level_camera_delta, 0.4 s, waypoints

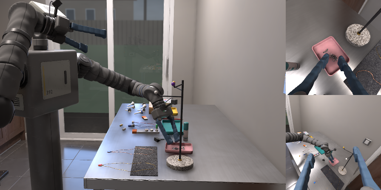R -187 -1 1010, 77 29 57, 64 -40 -66, 124. L 145 449 1157, 36 82 -45, -78 0 -62, 30. Camera 492, 0 20 98, 100 -1 0

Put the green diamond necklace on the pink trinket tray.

R500500500 L478435527500500500500
